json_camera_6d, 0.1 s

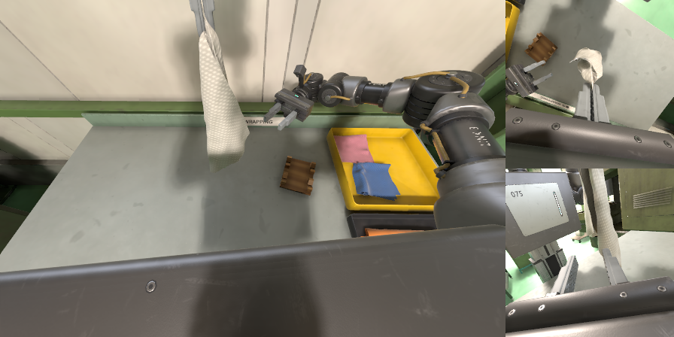R 62 -135 481, -65 65 -40, -76 -55 34, 40. L -69 -208 247, 0 67 74, -98 16 -15, 2. Base. Head -5 58. Camera 602, 0 -53 -85
{"right": {"position": [0.062, -0.135, 0.481], "rotation": [-0.001, -0.529, -0.849, -0.763, -0.548, 0.343], "gripper": 0.040}, "left": {"position": [-0.069, -0.208, 0.247], "rotation": [0.218, 0.723, -0.656, -0.976, 0.158, -0.149], "gripper": 0.002}, "base": [0.000, 0.000, 0.000], "head": [-0.089, 1.012]}

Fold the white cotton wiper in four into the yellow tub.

{"right": {"position": [0.062, -0.135, 0.481], "rotation": [-0.001, -0.529, -0.849, -0.763, -0.548, 0.343], "gripper": 0.040}, "left": {"position": [-0.069, -0.208, 0.246], "rotation": [0.217, 0.723, -0.656, -0.976, 0.158, -0.148], "gripper": 0.000}, "base": [0.000, 0.000, 0.000], "head": [-0.090, 1.011]}
